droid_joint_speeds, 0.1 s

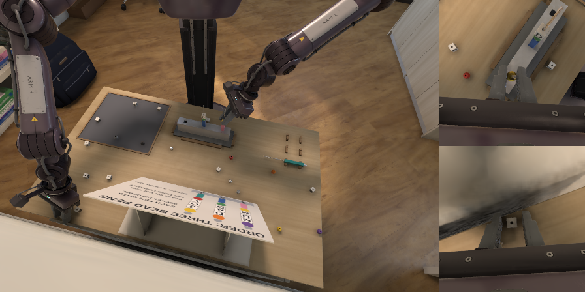R joints 69 42 -111 47 -32 -11 -43, 638 -491 77, 41 -29 -86, -58 -81 0, 28. L joints 88 48 -122 119 -31 -8 -109, 381 55 183, 9 -49 -87, -98 -17 0, 13. Torso joints 736. Base. Camera 835 -51 786, -49 11 -86, 12 99 5

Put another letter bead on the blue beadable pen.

[-0.01, -0.02, 0.00, -0.03, 0.01, 0.01, 0.00, 1.00, -0.05, -0.05, -0.01, -0.06, 0.02, 0.00, -0.01, 0.74, 0.000, 0.000, 0.000, 0.00]
